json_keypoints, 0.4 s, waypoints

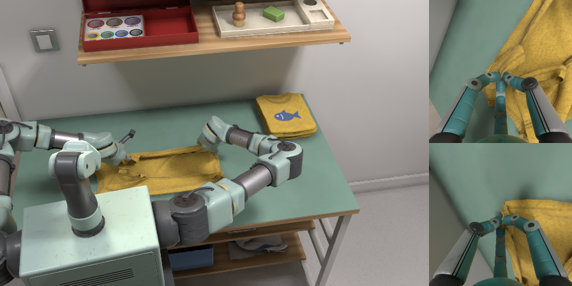R 578 -405 825, 55 -6 -83, -54 73 -41, 3, tips 0 -4 148, 10 8 146, -11 7 147. L 573 -73 852, 55 -19 -81, -50 -85 -14, 1, tips 0 9 147, 7 -4 148, -7 -4 148. Base. Camera -563 -117 1993, 69 -19 -70, -25 -97 1
{"right": {"points": [511.4, -398.4, 924.6, 584.0, -413.8, 829.6, 571.2, -396.7, 820.0], "thumb": [0.0, -3.7, 147.6], "index": [9.6, 7.9, 146.4], "middle": [-11.1, 6.7, 146.6]}, "left": {"points": [506.9, -50.3, 949.1, 568.1, -81.6, 850.2, 578.5, -63.6, 853.2], "thumb": [0.0, 8.7, 147.4], "index": [7.5, -4.1, 148.0], "middle": [-7.5, -3.7, 148.1]}, "base": [0.0, 0.0, 0.000]}

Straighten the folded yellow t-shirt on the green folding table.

{"right": {"points": [502.4, -397.5, 916.3, 585.2, -423.5, 829.6, 558.3, -386.5, 807.7], "thumb": [0.0, 23.2, 128.1], "index": [-20.0, -11.4, 121.1], "middle": [21.0, -12.0, 120.9]}, "left": {"points": [494.5, -51.1, 931.3, 547.4, -96.4, 829.6, 575.3, -47.6, 838.2], "thumb": [0.0, -18.7, 128.8], "index": [-25.9, 14.6, 117.7], "middle": [26.6, 15.7, 117.6]}}
